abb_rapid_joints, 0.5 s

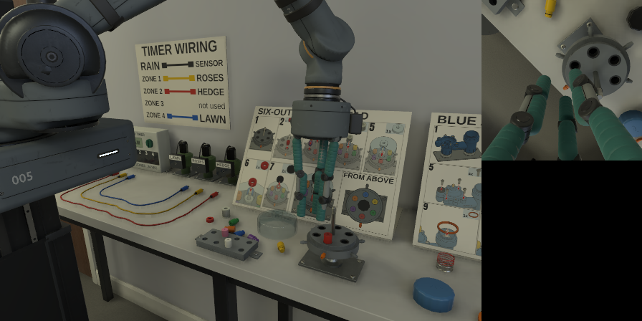R joints -5 -55 48 92 -21 56 47, 426 327 123, 0 -15 -99, -3 99 -15, 26. Torso joints 825. Base. Camera 614 -211 388, -52 81 -28, 85 53 -4
MoveAbsJ [-4.8,-54.8,47.8,91.5,-20.8,56.5,47.3], vmax, fine, tool0;
g_MoveTo 26.5;
Set_torso [824.7];
Set_base [0.0,0.0,0.0];

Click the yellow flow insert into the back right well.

MoveAbsJ [-4.2,-58.8,47.3,96.6,-16.3,48.5,-3.6], vmax, fine, tool0;
